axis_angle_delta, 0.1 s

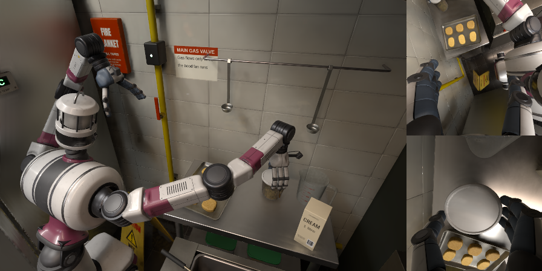R 653 -663 956, 2 -3 -100, -87 -50 0, 105, tips 0 -64 146, 23 55 147, 0 59 146, -23 54 147. L 431 -82 1275, 5 -42 -91, -95 25 -17, 126, tips 0 76 145, 23 -74 147, 0 -74 147, -23 -74 147. Camera -121 -729 1630, 74 40 -54, 47 -88 -1

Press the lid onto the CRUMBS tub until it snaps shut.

right position: 0.1 0.0 0.3; rotation: -0.81 0.57 0.10 0.1; gripper: 9.0; thumb: 0.0 1.3 0.2; index: 0.0 -0.5 0.0; middle: 0.0 -1.0 0.1; ring: 0.0 -0.5 0.0
left position: 0.0 0.0 0.0
